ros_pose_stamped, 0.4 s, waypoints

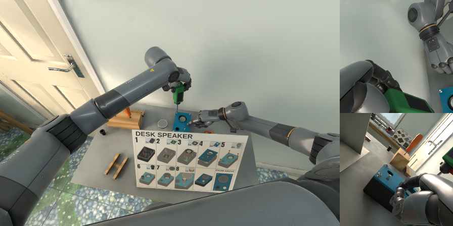R 492 -253 40, 11 27 -96, 35 89 29, 0, tips 35 78 94, 30 110 121, 6 40 64, -13 37 60. L 591 -154 246, 22 5 -97, -15 99 1, 35, tips 17 -19 124, 26 -71 125, 6 -70 124, -14 -43 57. Base. Head -11 54. Camera 118 -13 734, 57 -12 -81, -20 -98 0
right_pose: {position: {x: 0.4924, y: -0.2534, z: 0.0395}, orientation: {x: 0.183, y: 0.972, z: 0.144, w: 0.029}}
right_gripper: {position: 0.0000}
right_thumb: {thumb_x: 0.0355, thumb_y: 0.0776, thumb_z: 0.0942}
right_index: {index_x: 0.0295, index_y: 0.1101, index_z: 0.1207}
right_middle: {middle_x: 0.0056, middle_y: 0.0405, middle_z: 0.0644}
right_ring: {ring_x: -0.0130, ring_y: 0.0373, ring_z: 0.0597}
left_pose: {position: {x: 0.5912, y: -0.1544, z: 0.2461}, orientation: {x: -0.076, y: 0.991, z: 0.015, w: 0.112}}
left_gripper: {position: 0.0353}
left_thumb: {thumb_x: 0.0171, thumb_y: -0.0187, thumb_z: 0.1236}
left_index: {index_x: 0.0257, index_y: -0.0707, index_z: 0.1246}
left_middle: {middle_x: 0.0056, middle_y: -0.0704, middle_z: 0.1245}
left_ring: {ring_x: -0.0136, ring_y: -0.0429, ring_z: 0.0566}
base: {forward: 0.0000, left: 0.0000, turn_left: 0.000}
head: {pan: -0.200, tilt: 0.948}

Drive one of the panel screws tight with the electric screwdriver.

right_pose: {position: {x: 0.4906, y: -0.2575, z: 0.0291}, orientation: {x: 0.183, y: 0.975, z: 0.126, w: 0.026}}
right_thumb: {thumb_x: 0.0351, thumb_y: 0.0776, thumb_z: 0.0943}
right_index: {index_x: 0.0275, index_y: 0.0921, index_z: 0.1247}
right_middle: {middle_x: 0.0056, middle_y: 0.0405, middle_z: 0.0643}
right_ring: {ring_x: -0.0128, ring_y: 0.0373, ring_z: 0.0596}
left_pose: {position: {x: 0.5929, y: -0.1548, z: 0.2389}, orientation: {x: -0.075, y: 0.991, z: 0.018, w: 0.108}}
left_gripper: {position: 0.0205}
left_thumb: {thumb_x: 0.0218, thumb_y: -0.0587, thumb_z: 0.1096}
left_index: {index_x: 0.0237, index_y: -0.0491, index_z: 0.1178}
left_middle: {middle_x: 0.0056, middle_y: -0.0502, middle_z: 0.1164}
left_ring: {ring_x: -0.0135, ring_y: -0.0430, ring_z: 0.0566}
head: {pan: -0.198, tilt: 0.947}
